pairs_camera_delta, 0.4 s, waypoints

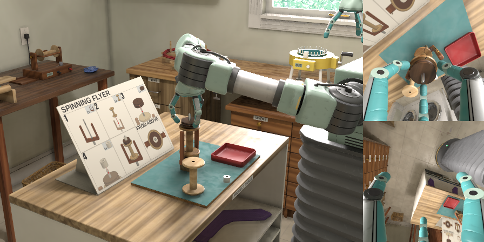R 620 -316 1746, 0 94 35, -67 27 -70, 142, tips 0 -82 147, 71 41 147, -71 41 147. L 28 -5 1563, 1 94 35, 58 -29 76, 65, tips 0 41 147, 35 -20 146, -35 -20 147. Base. Camera 745, 0 -93 -36

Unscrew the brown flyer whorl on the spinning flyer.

R: position x=+0 y=+0 z=+0 rotation rx=+0.0 ry=+0.0 rz=+0.1 | L: position x=+0 y=+0 z=+0 rotation rx=+0.1 ry=+38.7 rz=+14.8 grip=-19 thumb thumb_x=+0 thumb_y=-7 thumb_z=-1 index index_x=-8 index_y=+5 index_z=-2 middle middle_x=+9 middle_y=+5 middle_z=-2 | base forward=+0 left=+0 turn_left=+0.0
